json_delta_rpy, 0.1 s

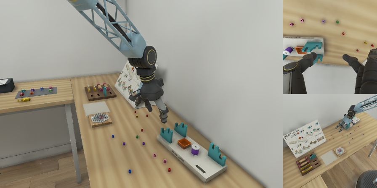R 778 -140 126, 30 -2 -95, 11 99 2, 83, tips 0 -54 176, 30 122 160, 0 52 178, -30 124 158. Base. Camera 282 -665 529, 56 73 -40, 80 -61 2

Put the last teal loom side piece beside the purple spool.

{"arm": {"position": {"x": 0.9, "y": 26.4, "z": 0.9}, "rotation": {"roll": 0.1, "pitch": 0.7, "yaw": -0.5}}}
